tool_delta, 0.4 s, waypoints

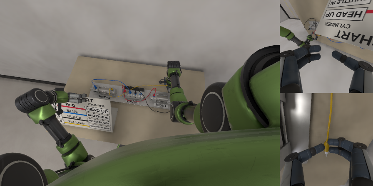R 216 938 466, -4 98 20, -14 -20 97, 7, tips 0 -12 128, 12 11 130, -12 12 131. L -297 642 257, 66 69 30, -74 53 41, 25, tips 0 22 130, 12 -21 130, -12 -21 130. Base. Head -19 67. Camera 1822, 0 92 40, 100 0 0

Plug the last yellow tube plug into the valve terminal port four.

R539521413469506520493t500506497i500496498m500494497 L500500500500500500501t500500500i500500500m500500500 B500500500
